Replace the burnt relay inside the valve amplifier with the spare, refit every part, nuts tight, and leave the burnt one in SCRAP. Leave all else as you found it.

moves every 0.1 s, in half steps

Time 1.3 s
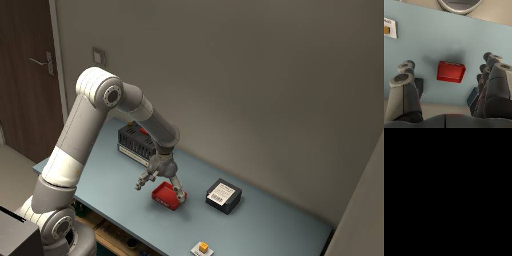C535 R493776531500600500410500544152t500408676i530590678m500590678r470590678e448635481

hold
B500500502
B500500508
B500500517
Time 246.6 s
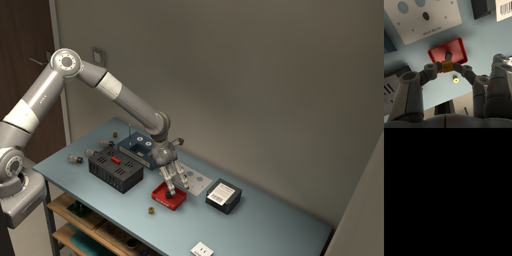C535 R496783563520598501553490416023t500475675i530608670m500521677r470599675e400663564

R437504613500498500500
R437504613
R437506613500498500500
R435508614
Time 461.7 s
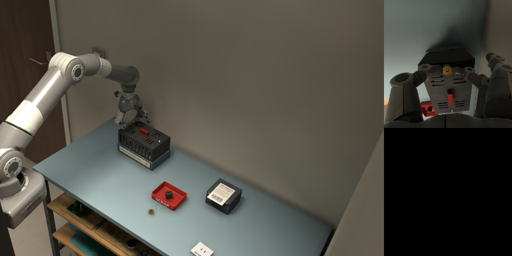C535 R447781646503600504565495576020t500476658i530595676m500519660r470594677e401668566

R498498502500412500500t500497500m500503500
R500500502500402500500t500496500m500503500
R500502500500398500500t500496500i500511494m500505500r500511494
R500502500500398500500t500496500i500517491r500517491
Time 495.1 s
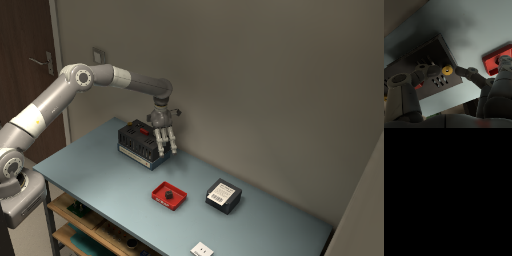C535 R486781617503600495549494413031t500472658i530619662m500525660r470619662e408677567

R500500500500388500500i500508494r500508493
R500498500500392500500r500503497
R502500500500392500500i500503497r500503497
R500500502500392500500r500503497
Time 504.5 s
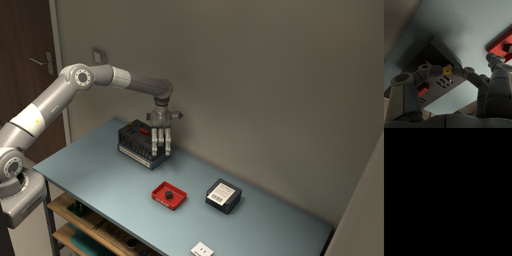C535 R485781617500600495504495400018t500477658i530594676m500518660r470594676e407679569

R498500500498614500500
R498502500500606500500
R500500500500590500500r500501500
R500500500500562500500i500501500
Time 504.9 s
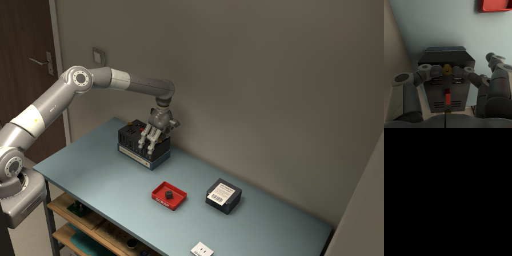C535 R485781617496600496431495428018t500477658i530594676m500518660r470595676e406684572

R500502500500528500500i500502500m500495498r500502499
R500500500i500502499
R500500500500500500500m500495497
hold
Rt500501499m500497498
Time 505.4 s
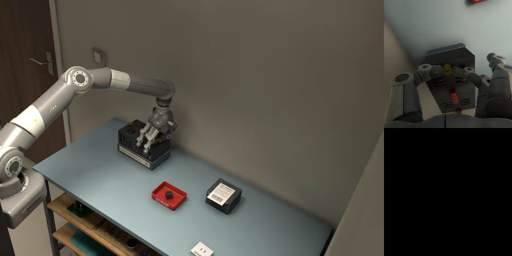C535 R485781617496600497422495437018t500477658i530596675m500518660r470597675e405684572

R500498500500496500500t500501500m500499500
R500498500500482500500t500499500i500500501m500501500
R500498500500454500500t500497500m500503500
R500500500500424500500t500496500m500504500
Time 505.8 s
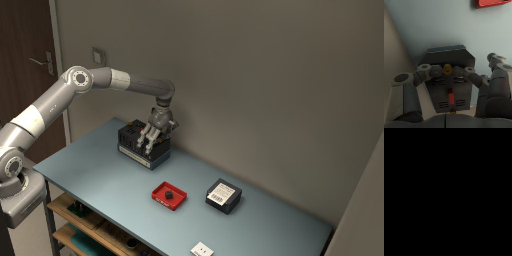C535 R485781617496600496434495425021t500476658i530597675m500520660r470597675e406683572

R502500498500402500500t500495500i500506497m500506500r500506497
R500500498500390500500t500497500i500515491r500515492
R502498500500386500500t500499500i500521487r500517490
R502498500500386500500i500516489m500501500r500516490
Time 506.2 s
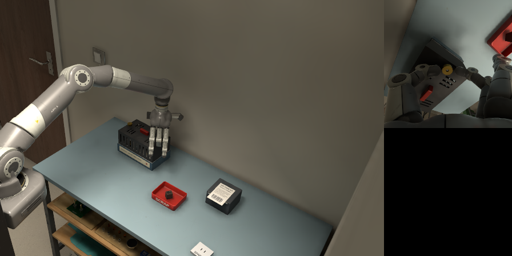C535 R485781617500600495509495401030t500472658i530611668m500526660r470609668e408679569

R500500500500386500500i500512491r500513490
R500500500500388500500i500505496r500510492
R500500500500390500500
R502500500500392500500i500504496
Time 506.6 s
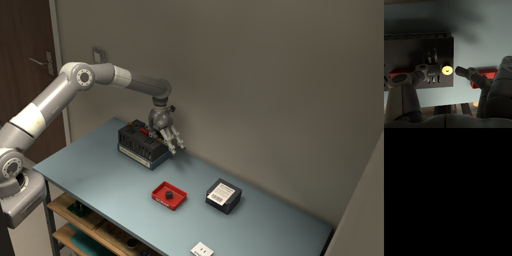C535 R486781617505600497582494443031t500472658i530622660m500526660r470623658e410673564

R500500502500392500500
R500500500500392500500r500501499
R500498500500394502500
R500500500500396502500
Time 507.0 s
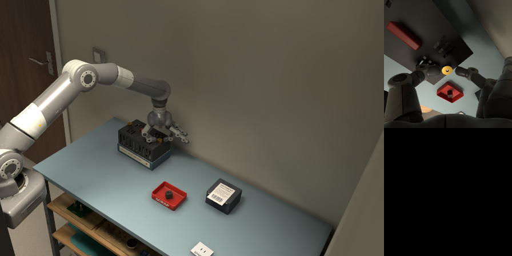C535 R486781617505600501597495523031t500472658i530624657m500526660r470624657e415669558

R500500500500398500500
R498500502500398500500
R498500500500408502500
R500500500500422502500
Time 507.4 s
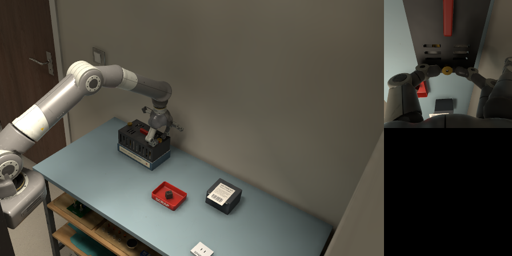C535 R485781618503600504555495584031t500472658i530624657m500526660r470625657e421668552

R500500500502452500500
R500500500
R500500500500498500500
hold
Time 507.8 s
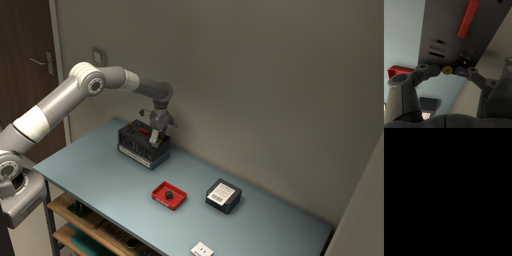C535 R485781618502600505535494594031t500472658i530624657m500526660r470625657e422668551

hold
R500500500500502500500t500502500m500497500
Rt500505500m500495500
Rm500495500
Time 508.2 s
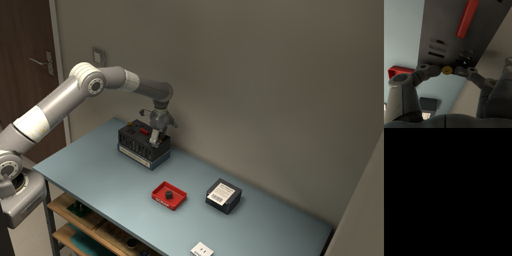C535 R486781618502600505536495593026t500474658i530624657m500524660r470625657e422668551

Rt500504500m500495500
Rt500499500m500498499r500499501
Rt500501498i500496504m500496497r500495504
R500500500t500504497i500493506m500492495r500493506
